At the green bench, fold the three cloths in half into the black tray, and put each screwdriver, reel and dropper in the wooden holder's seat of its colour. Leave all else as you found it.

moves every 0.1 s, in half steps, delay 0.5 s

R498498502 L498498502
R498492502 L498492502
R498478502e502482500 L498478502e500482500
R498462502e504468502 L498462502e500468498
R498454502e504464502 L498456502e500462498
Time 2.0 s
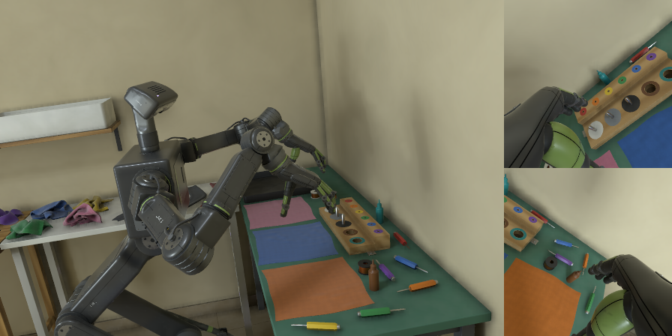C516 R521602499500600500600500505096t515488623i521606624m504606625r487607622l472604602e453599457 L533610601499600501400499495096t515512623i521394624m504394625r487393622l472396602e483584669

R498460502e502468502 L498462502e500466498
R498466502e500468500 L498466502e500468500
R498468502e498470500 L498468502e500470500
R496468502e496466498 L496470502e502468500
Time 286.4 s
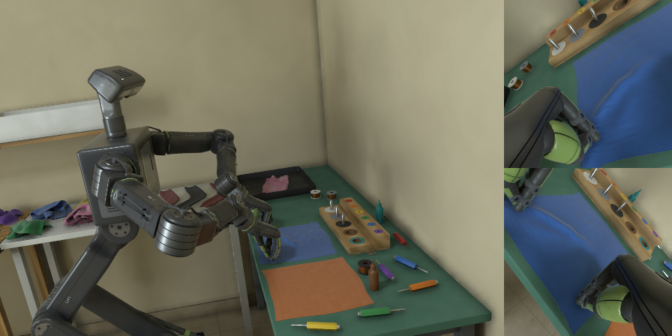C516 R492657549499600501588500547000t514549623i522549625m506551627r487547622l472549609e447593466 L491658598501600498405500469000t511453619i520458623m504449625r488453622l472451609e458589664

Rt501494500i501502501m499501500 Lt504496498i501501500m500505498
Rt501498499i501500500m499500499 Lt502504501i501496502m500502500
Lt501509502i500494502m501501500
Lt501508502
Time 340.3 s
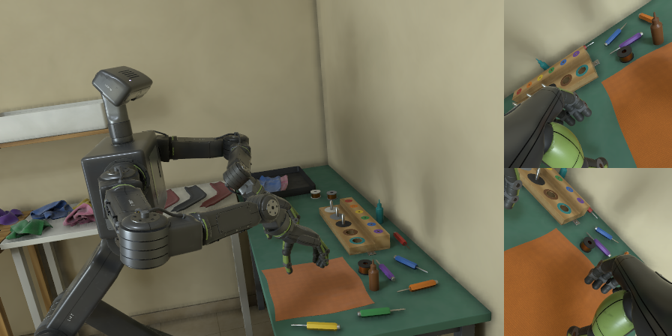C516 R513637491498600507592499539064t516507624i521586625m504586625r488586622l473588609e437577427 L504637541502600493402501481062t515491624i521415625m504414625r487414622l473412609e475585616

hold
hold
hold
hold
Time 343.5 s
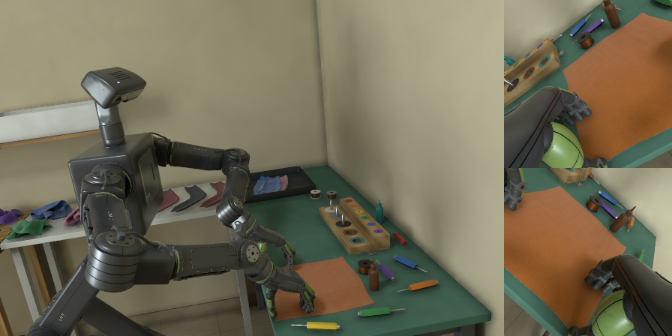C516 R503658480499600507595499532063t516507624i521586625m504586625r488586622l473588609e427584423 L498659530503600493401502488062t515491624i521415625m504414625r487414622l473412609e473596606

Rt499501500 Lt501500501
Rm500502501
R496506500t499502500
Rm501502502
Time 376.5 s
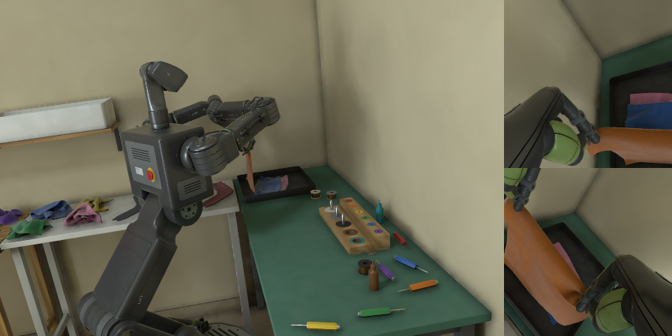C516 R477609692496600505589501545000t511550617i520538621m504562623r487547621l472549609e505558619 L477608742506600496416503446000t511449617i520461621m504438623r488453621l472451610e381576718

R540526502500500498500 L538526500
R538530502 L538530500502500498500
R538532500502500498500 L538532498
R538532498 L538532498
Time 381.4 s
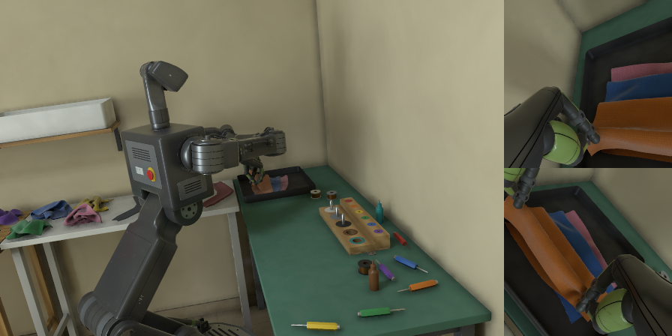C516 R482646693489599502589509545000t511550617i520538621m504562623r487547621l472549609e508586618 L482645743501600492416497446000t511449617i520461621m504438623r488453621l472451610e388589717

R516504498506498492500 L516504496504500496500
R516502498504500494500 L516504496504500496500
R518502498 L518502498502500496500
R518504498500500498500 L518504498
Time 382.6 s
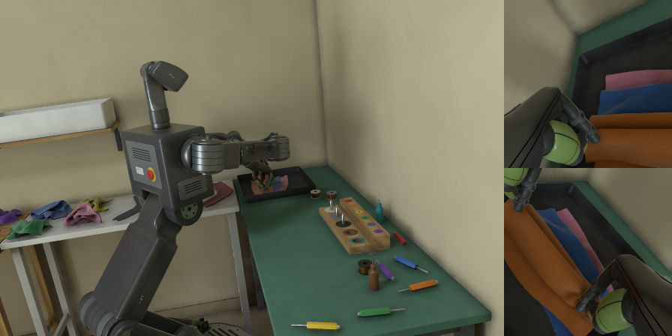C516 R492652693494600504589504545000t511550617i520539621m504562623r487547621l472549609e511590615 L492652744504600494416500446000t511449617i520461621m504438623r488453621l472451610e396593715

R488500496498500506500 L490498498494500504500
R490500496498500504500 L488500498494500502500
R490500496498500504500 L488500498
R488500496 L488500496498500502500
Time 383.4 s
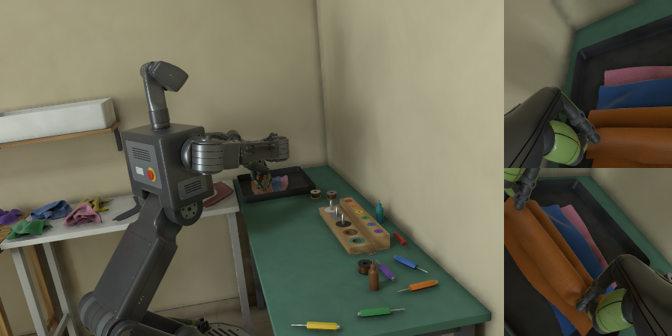C516 R489652693489599502589509545000t511550617i520539621m504562623r487547621l472549609e510590615 L489652743501599489416495447000t511449617i520461621m504438623r488453621l472451610e395593716

R488500496 L488498496
L492498498
R496498498 L496498498
hold
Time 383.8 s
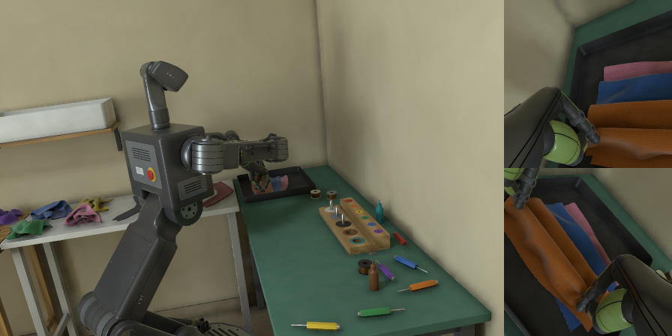C516 R487653693489599502589509545000t511550617i520539621m504562623r487547621l472549609e509591616 L487652743501599488416494447000t511449617i520461621m504438623r488453621l472451610e393593716

hold
hold
R504498496 L504498498
R508500498 L508500498
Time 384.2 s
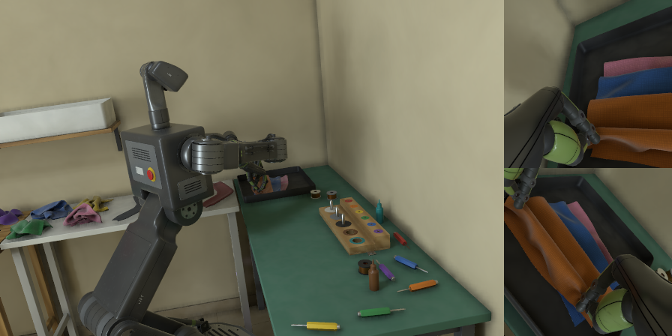C516 R485653693489599502589509545000t511550617i520539621m504562623r487547621l472549609e509591616 L485653743501599488416494447000t511449617i520461621m504438623r488453621l472451610e391593716

R510500498 L510500496
R512500498 L510500496
R512500498 L510498498
R512498498 L510498498
R510498498 L512498498
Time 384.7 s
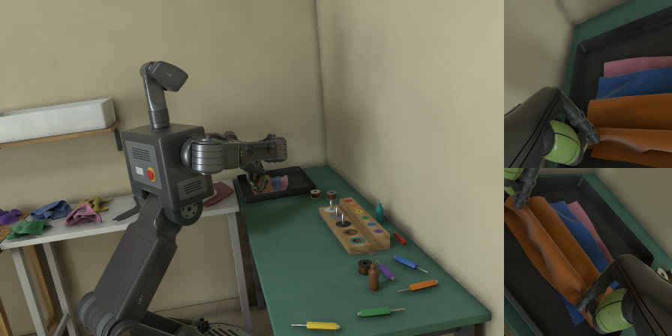C516 R485653693489599502589509545000t511550617i520539621m504562623r487547621l472549609e509591616 L485653743501599488416494447000t511449617i520461621m504438623r488453621l472451610e391593716

R510498498 L512498498
R510498498 L510496498
R512498498 L510496498
R510496498 L508498498
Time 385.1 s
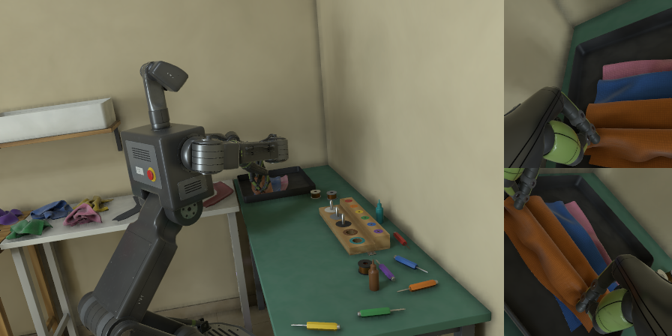C516 R487654693489599502589509545000t511550617i520538621m504562623r487547621l472549609e509591616 L487653743501599488416494447000t511449617i520461621m504438623r488453621l472451610e394593716

L504498498
hold
hold
hold
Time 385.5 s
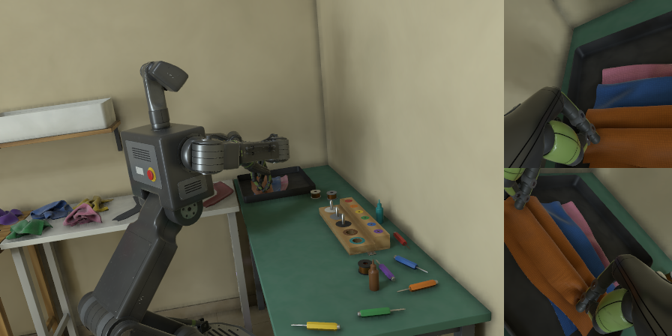C516 R490654693489599502589509545000t511550617i520538621m504562623r487547621l472549609e510591615 L490653743501599488416494447000t511449617i520461621m504438623r488453621l472451610e396594715

R500500496t508516492i498490494m501495499r500502500l500501500 L500498496t508485492i498510494m500504498r499498501l500498500
R500500494t506501500i500505501m501502500r499509501l498507501 L500498494t506500500i501495501m500498500r499490501l498492501
Rt504479506i502525505m500510501r499520501l498523501 L498498494t504522507i502473506m500490502r499480502l499477501
R498498494t503468507i502532505m500513502r500530501l500524500 L498498494t503533508i501467504m500486502r500472501l500476500
R498498494t503468507i502533505r501520500 L498498494t503532507i501470503r501481499
R500498494t502482502i499518500m500505501r501510499l501509499 Lt502517502i499485500l501491499
Rt501494500i499507499l501506499 L498498496i499494500m500498500r500497499l500493499
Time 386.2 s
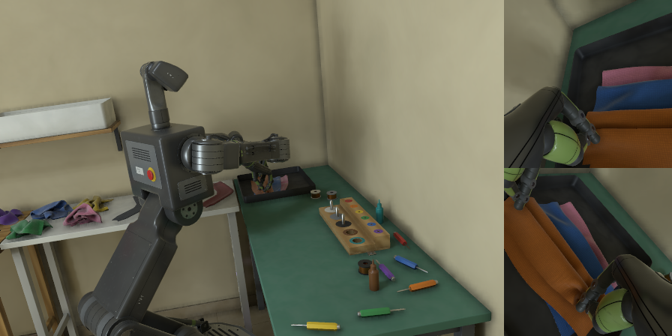C516 R491654693489599502589509545000t511550617i520539621m504562624r488548621l472550609e511591614 L491654743501599488416494447000t511449617i520460621m504438623r487452622l472450610e398594715

R500498496 Lr500499500l500492499
R498498494 L500498494l500493499
hold
R500498494 L498498494
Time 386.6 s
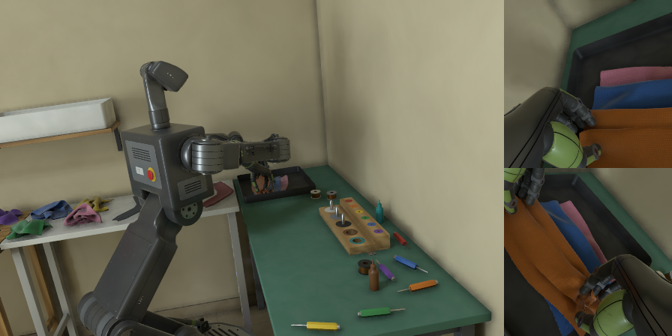C516 R490654692489599502589509545034t514523624i522569626m504575625r487575623l471573610e511591614 L491654742501599488416494447034t514477624i522430626m504426625r487426623l472427610e397594715

R500498494 Ll499499499
Ll499502500
L500496496l499503501
Ll499503501
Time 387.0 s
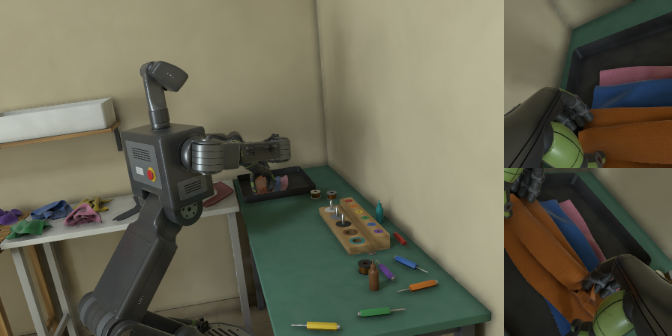C516 R490654691489599502589509545044t515517624i521576625m504576626r488577622l472579609e512591614 L491654742501599488416494446044t515483625i521424626m504424625r488423622l474419609e397594715

hold
Ri500492500m500509500r500508500l502501501 Ll500501500
Ri501492501m500512500r500512500l503499501
Ri501492501l502500501
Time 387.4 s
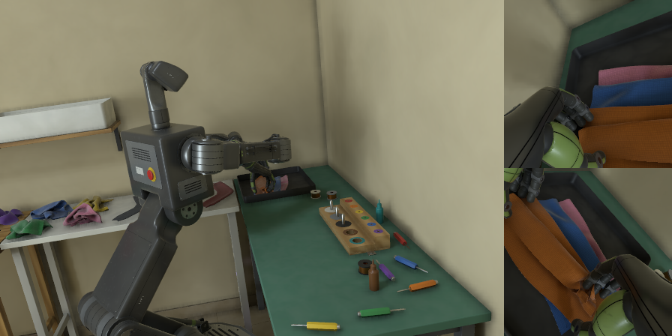C516 R490654691489599502589509545044t515517624i521576625m504576626r488577622l472579609e512591613 L490654741501599488416494447044t515483625i521424626m504424625r488423622l473418608e396594715

Ri500492500l500502500
Ri500492500l499504500
Ri499492500l499504500
Ri499491499l499503500
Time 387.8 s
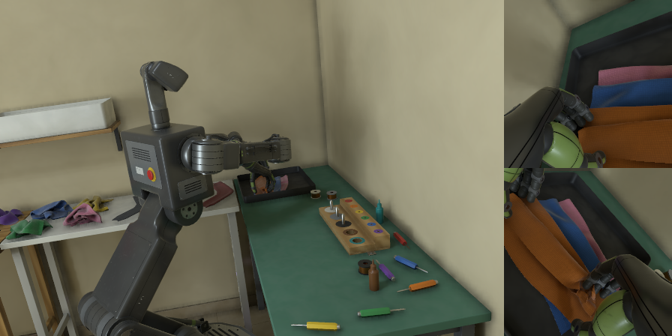C516 R490654691489599502589509545045t515517624i521572626m504582626r488582622l473580609e512591613 L490654741501599488416494447044t515483625i521424626m504424625r488423622l472421609e396594715

Rl499503500
Rl499504499
Rl500504499
Rl500504499
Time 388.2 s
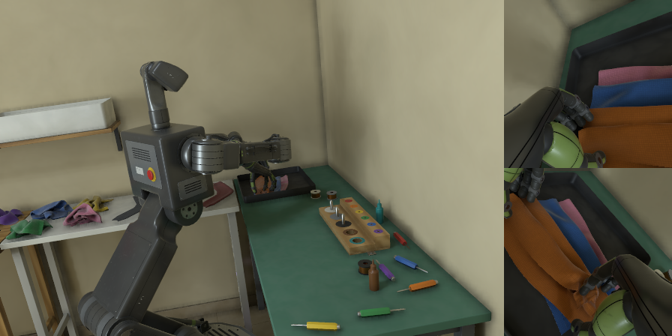C516 R490654691489599502589509545043t515517624i522562626m504588626r487589622l474583610e512591613 L490654741501599488416494447044t515483625i521424626m504424625r488423622l472421609e396594715

Rl500502500
Rl500501500
hold
R500498496502500498500
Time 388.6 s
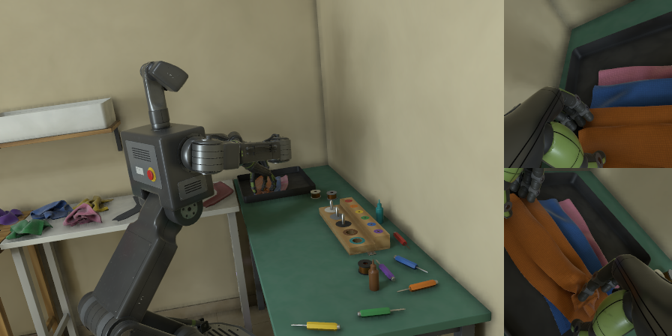C516 R490654691489599502589509545040t515517624i521554625m504588626r487589622l473587610e512591613 L490654741501599488416494447044t515483625i521424626m504424625r488423622l472421609e396594715

R500498496504500498500
R500500496508500496500
R498500496512500494500
R498500494514500492500
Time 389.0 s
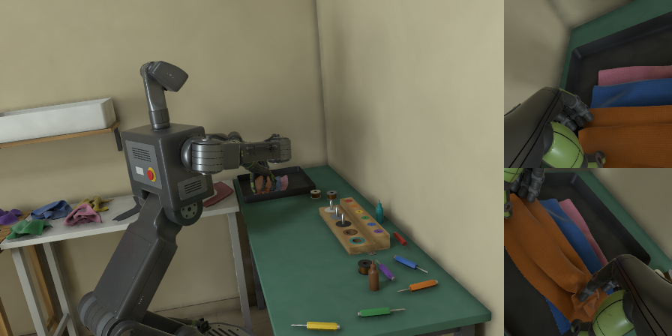C516 R490654691489599502589509545039t515517624i521554625m504588626r487589622l473590609e512591613 L490654741501599488416494447044t515483625i521424626m504424625r488423622l472421609e396594715

R498502494514500492500
R498502496512500494500
R498502496510500496500
R498504496508500496500
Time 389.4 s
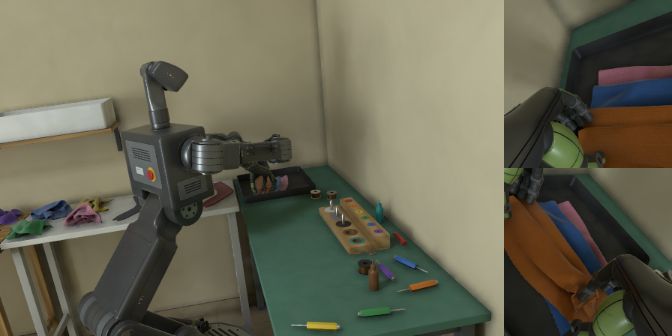C516 R490654691491599505589506545039t515517624i521554625m504588626r487589622l473591609e512591613 L490654741501599488416494447044t515483625i521424626m504424625r488423622l472421609e396594715

R500504496
R500504498
R500504498
R500498498
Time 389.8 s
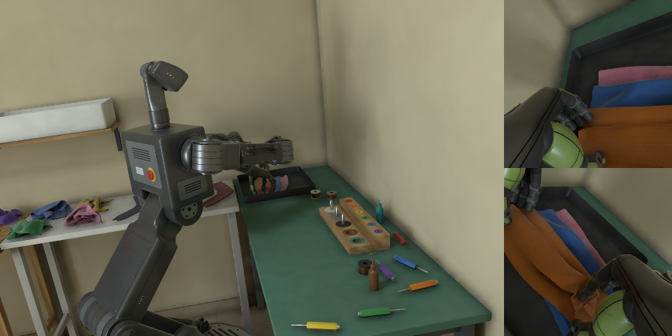C516 R490655691497599515589496545039t515517624i521554625m504588626r487589622l473591609e513593611 L490654741501599488416494447044t515483625i521424626m504424625r488423622l472421609e396594715

hold
hold
hold
hold
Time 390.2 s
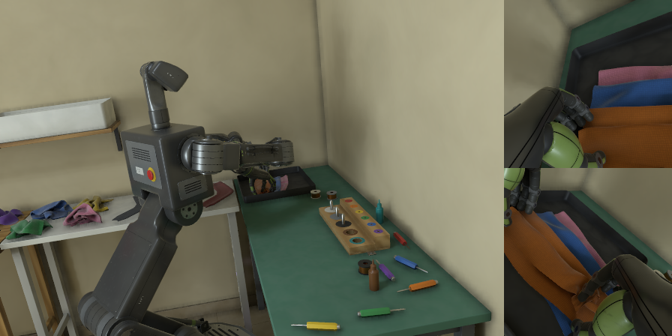C516 R490656691498598519589493545039t515517624i521554625m504588626r488589622l473591609e514594611 L490654741501599488416494447044t515483625i521424626m504424625r488423622l472421609e396594715

hold
R500494498t500502500i500505501m500493500r500491500l500496501
R500492498i500520500m500486500r500486500l500486500 L500494496
R500488498498502498500i500517500 L500490496
R500484498496502496500i500513499 L500490496
R500482502494502494500 L500490492500500496500
R502484504496502492500 L500490488500500494500
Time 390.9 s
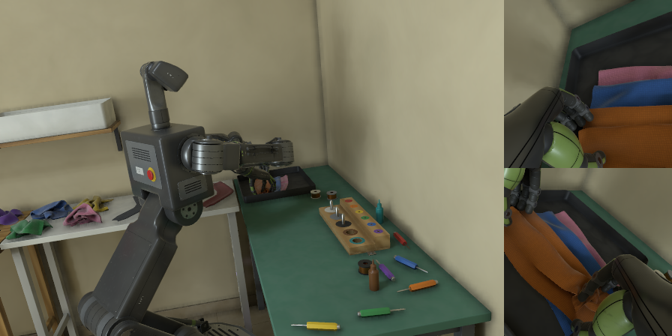C516 R490656691498598518589493545039t515517624i521554625m504588626r488589622l473591609e514594611 L490654741501599488416494447044t515483625i521424626m504424625r488423622l472421609e396594715

R504488508498502490500 L500494486500502492500
R506492510498504488500e482508514 L502496484498502490500
R508494512498504488500e480514514 L502498484498500490500
R508500510498504490500e480518512 L502500486500500490500
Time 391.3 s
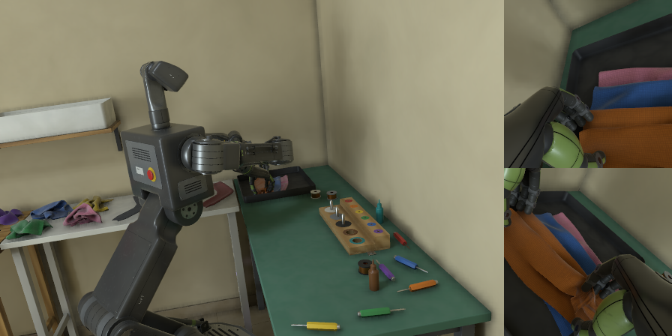C516 R490654691500599517589493544040t515519624i521572625m504575626r488576622l473577609e513592612 L490653741501599488416494447044t515483625i521424626m504424625r488423622l472421609e396593715

R506504506500502492500e484518508 L502504488
R502506502500502496500e488518504 L500504492500500496500
R502504500e492516502 L500502494
R500504498e496518498 L500502498
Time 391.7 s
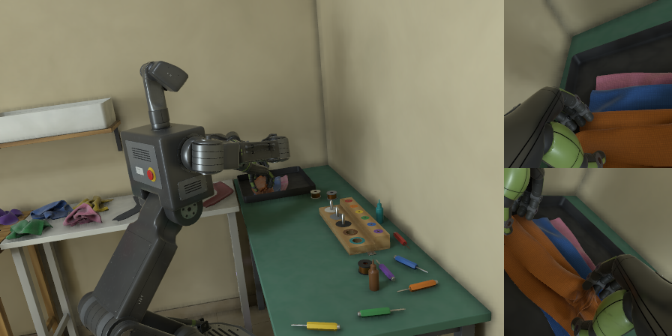C516 R492652693508599514590487543041t515519624i521574625m504574626r488575622l473576609e510591615 L491652738507599488415499447044t515483625i521424626m504424625r488423622l472421609e393594715

hold
hold
hold
hold
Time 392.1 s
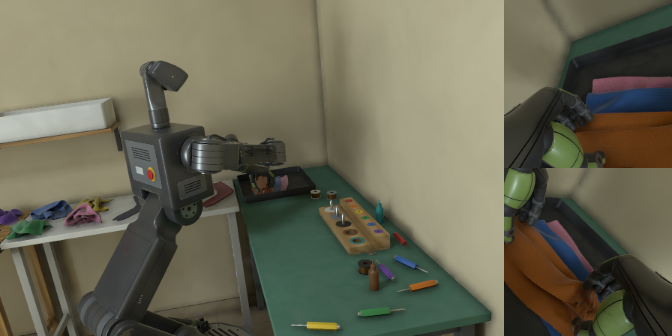C516 R493653695513598512590483541041t515519624i521574625m504574626r488575622l473576609e507595617 L492653736512598487415503447044t515483625i521424626m504424625r488423622l472421609e391595715

R498498496
R496498494
R494498492
R492498488
R492498484
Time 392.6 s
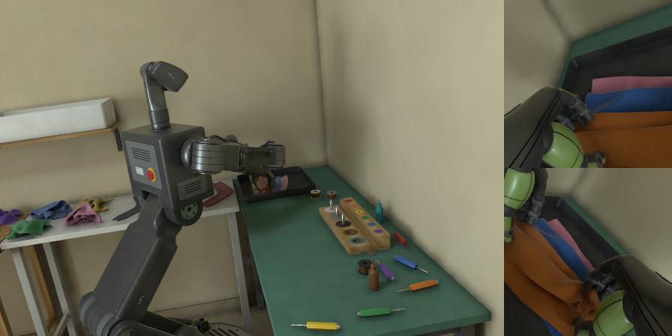C516 R493654695513598512590483541041t515519624i521574625m504574626r488575622l473576609e507597616 L492653736512598487415504447044t515483625i521424626m504424625r488423622l472421609e391596715

R490498482
R488498484
R490500484
R490500484
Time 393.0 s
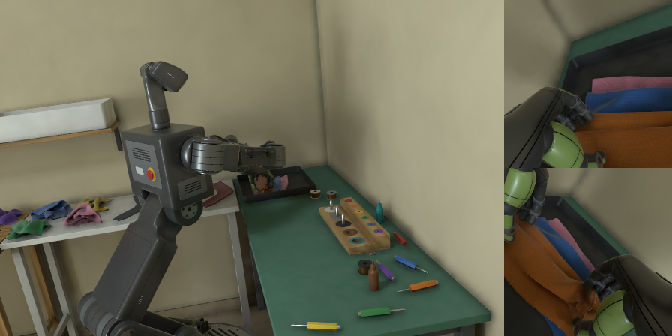C516 R492654694513598512590483541041t515519624i521574625m504574626r488575622l473576609e507597616 L492653736512598487415504447044t515483625i521424626m504424625r488423622l472421609e391596715

R492498486
R494498490
R496498492
hold
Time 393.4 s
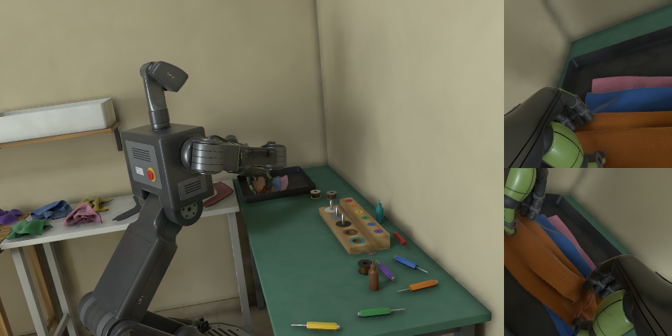C516 R490654691514598512590483541041t515519624i521574625m504574626r488575622l473576609e507598615 L492653736512598487415504447044t515483625i521424626m504424625r488423622l472421609e391596715

hold
hold
hold
Ri501492501m500503500r500503500l503500501
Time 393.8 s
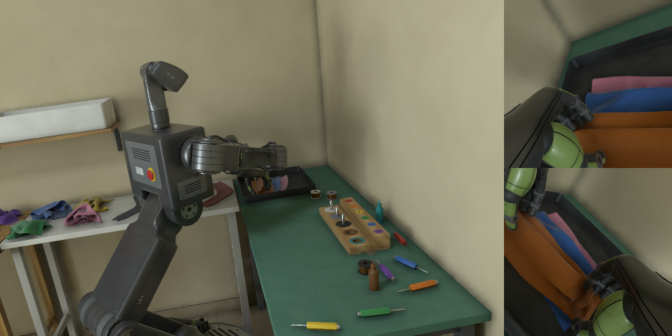C516 R489654689514598512590483541041t515519624i521574625m504574626r488575622l473576609e508598615 L492653736512598487415504447044t515483625i521424626m504424625r488423622l472421609e391596715

Ri501483496l503503501
Ri501483496l502504500
Ri499484494l500506500
Ri499485493l499506500
Ri498485492l499505500
Ri498486491l499505499
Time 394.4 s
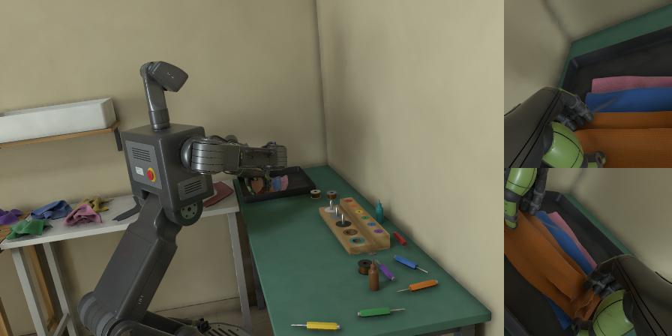C516 R488654688514598512590483541040t515519624i521573625m504575626r488576622l473577609e508598615 L492653736512598487415504447044t515483625i521424626m504424625r488423622l472421609e391596715

Ri499490492l499506499
Ri500494494l499505499
Ri500497495l499505499
Ri500498495l499504499
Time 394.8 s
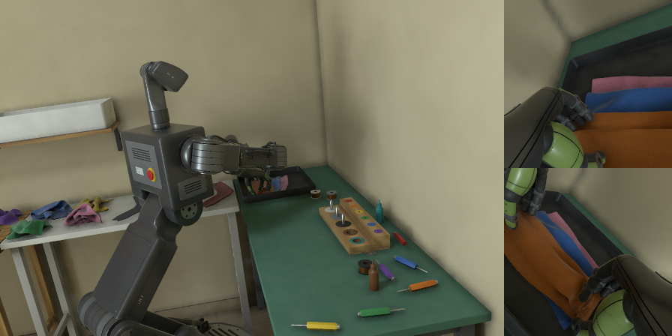C516 R488654688514598512590483541030t515519624i521549618m504577626r488578622l475584610e508598615 L492653736512598487415504447044t515483625i521424626m504424625r488423622l472421609e391596715

Ri500498495
Ri500499495
Ri500499495
R502498498498500502500i500499495 L498498496
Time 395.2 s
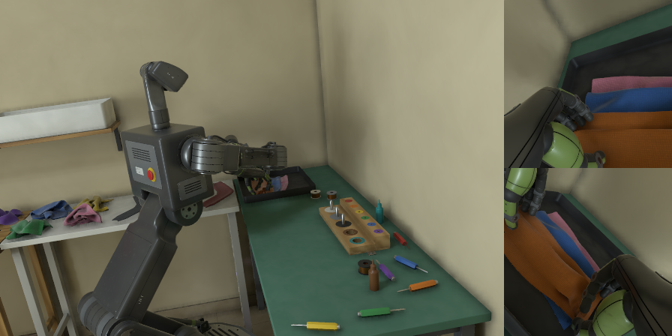C516 R488654688514598512590483541022t515519624i519535608m504577626r488578622l473591608e508598615 L492653736512598487415504447044t515483625i521424626m504424625r488423622l472421609e391596715

R504498500494500504500i500499495
R504496500492502504500i500499495 L500498496502502502500
R504496500492502504500i500500495
R504498502490502506500i500500495 L500498496504502502500
R506498502490502508500i500500495 L500500496
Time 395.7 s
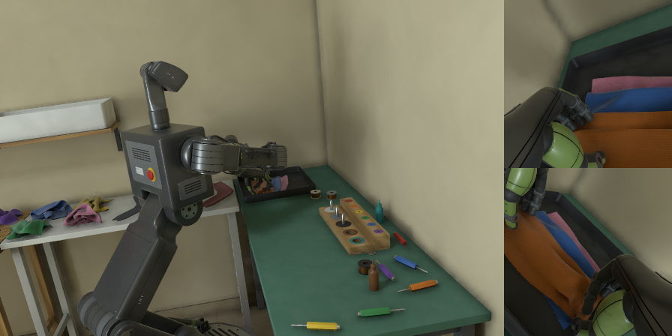C516 R488654688514598512590483541021t515519624i520532599m504577626r488578622l472593608e508598615 L492653736512598487415504447044t515483625i521424626m504424625r488423622l472421609e391596715

R504498500490502506500 L500500494502502502500
R504498500490502504500 L500500496502502502500
R504498502492500504500 L500500496
R504500500496500504500 L500502496502500500500
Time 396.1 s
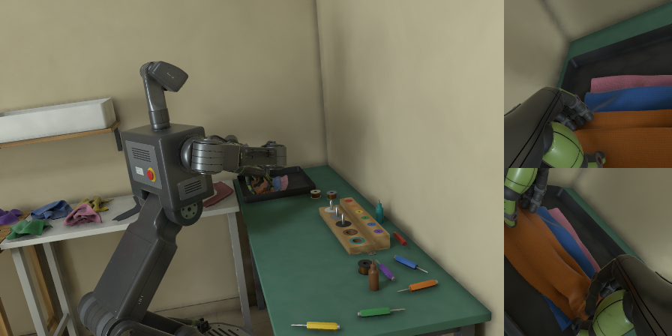C516 R489654689511599507590488541020t515519624i520531592m504577626r488578622l472593608e507597615 L491654736511599488415503448044t515483625i521424626m504424625r488423622l472421609e391596715

R502502498 L500504496
L500504496
R500500498500500500500
hold
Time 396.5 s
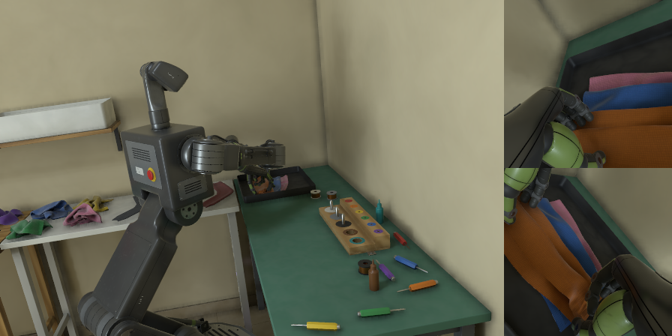C516 R490654689506600498591495540020t515519624i520531588m504577626r488578622l472593608e506596617 L491654736509599490414503449044t515483625i521424626m504424625r488423622l472421609e392596715

L500498498
R500498496
hold
hold
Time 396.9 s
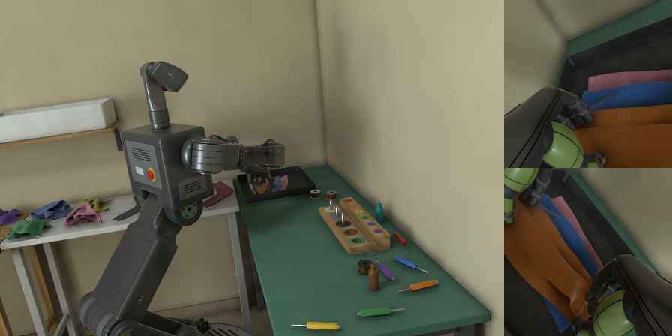C516 R490655689504600496591498540020t515519624i520531588m504577626r488578622l472594608e506596617 L491655735510599490414503449044t515483625i521424626m504424625r488423622l472421609e392596715

hold
R500498498
R500500498
L500500498
hold
R500500498 L500500496
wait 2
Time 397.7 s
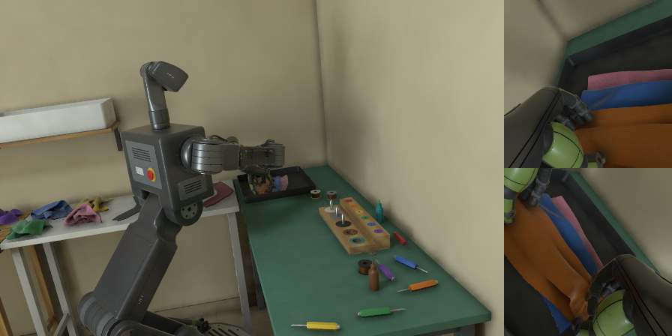C516 R490655689504600496591498540020t515519624i520531588m504577626r488578622l472594608e506596617 L491656736509599490414503449044t515483625i521424626m504424625r488423622l472421609e392596715

R500500496 L500498498
L500500498
L500500496
R500498498
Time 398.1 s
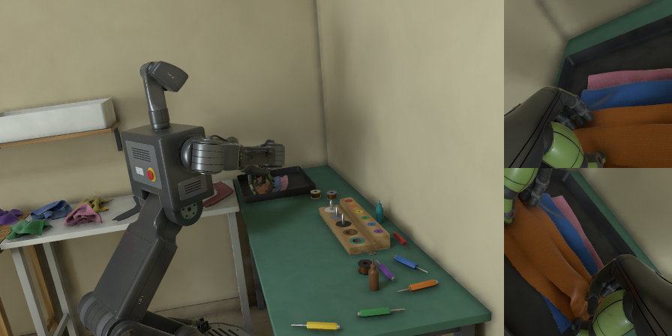C516 R490656689504600496591498540020t515519624i520531588m504577626r488578622l472594608e506597617 L492656736509599490414503449044t515483625i521424626m504424625r488423622l472421609e392597715

R500500498
L500500498
Lm499500500
hold
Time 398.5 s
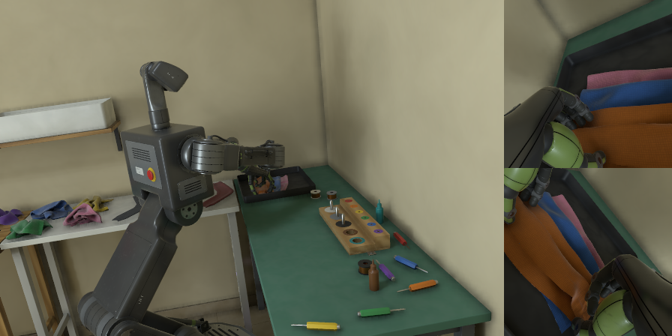C516 R490656689504600496591498540020t515519624i520531588m504577626r488578622l472594608e506597617 L492657736509599490414503449044t515483625i521424626m504424625r488423622l472421609e392597715

hold
Lt500511500i500488500m500487500r500488500l500490500
R500500498 Lt500523500i500476500m500472500r500479499l500482497
L502498498t500523500m500467498r500478500l500483495
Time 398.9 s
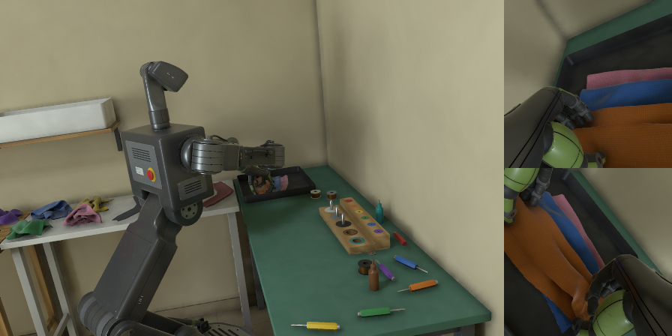C516 R490656689504600496591498540020t515519624i520531588m504577626r488578622l472594608e506597617 L492657735510599490414503449044t515483625i521424626m504424625r488423622l472421609e392597715

R500500498 L504498498m500474496r500486500l500489495
L504498496i500495499m501485496
R500500496 Lm500503501
L502496498m500511503
L504498498m500511503
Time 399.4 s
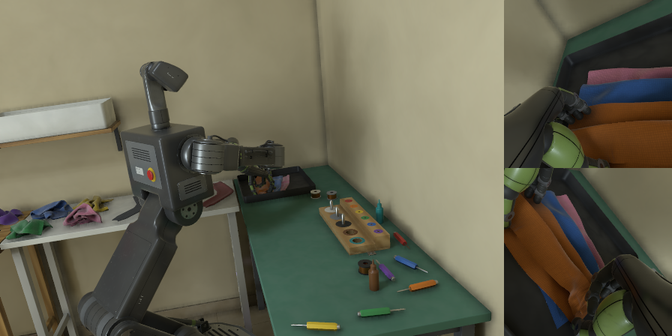C516 R490657689504600496591498540020t515519624i520531588m504577626r488578622l472594608e506597617 L492657735510599491414503449080t515500625i521405626m504404626r487407622l472406607e392597715

R502498498
R502500498 L502498496m500503500
L502500498
L502500498m500502500
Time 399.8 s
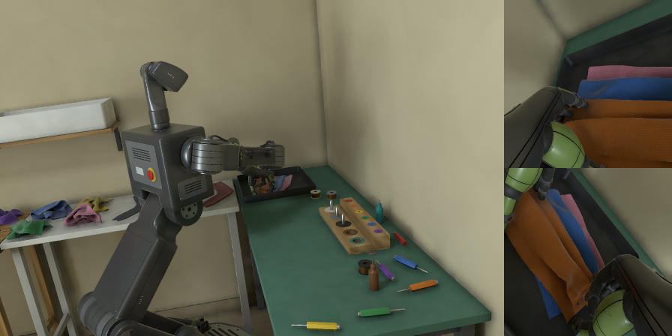C516 R490657689504600496591498540020t515519624i520531588m504577626r488578622l472594608e506597617 L492657735509599490414503449096t515508624i521398625m504389623r487398622l473401605e393597715

R500500498 L502500496
L502498496
L504498496m500501501
hold
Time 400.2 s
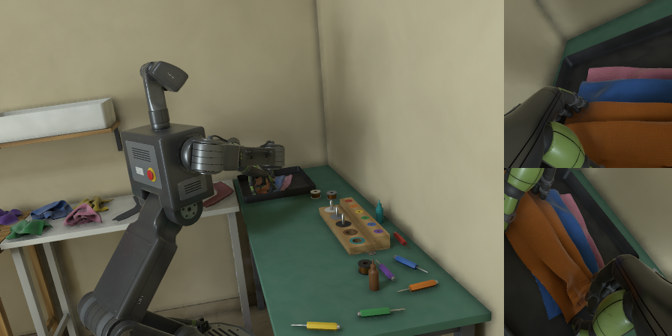C516 R491657689504600496591498540020t515519624i520531588m504577626r488578622l472594608e506597617 L493657735510599490414503449096t515508624i521398625m504397625r487398622l473401605e394597715

R500500498 L504500498
hold
L502498496500500502500
hold
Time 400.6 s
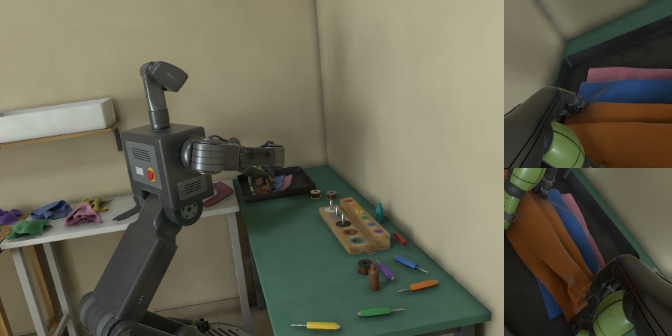C516 R491658689504600496591498540020t515519624i520531588m504577626r488578622l472594608e506598617 L494657735510599491414504449095t515508624i521398625m504398625r487398622l473401605e394597715

R500500498 Lm501499500
hold
hold
hold
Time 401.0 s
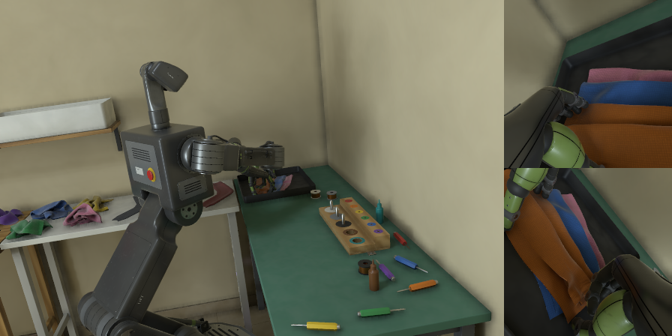C516 R491658689504600496591498540020t515519624i520531588m504577626r488578622l472594608e506598617 L494657735510599491414504449095t515508624i521398625m504399626r487398622l473401605e395597714

R500498496t500503500i501525532m500495500r500495500l500488502 L500498498t500487500i500513500m500512500r500511500l500511504
R500494496i501541538 L500494498
R500490496t500502500i501535527m500499500r500493500l500488500 L500490496t500489500i500511500m499512500r500510499l500512502
R500486496t500501500i500518507m500498500r500497500l500491499 L500486496t500489500i500511500m499512500r500511500l499502500
R500482496i500505501r500499500l500494500 L500482498t500494500i500505500m500511500r500511500l499501499
R500480496 L500482498t500496500i500504500m500505500r500505500l499502500
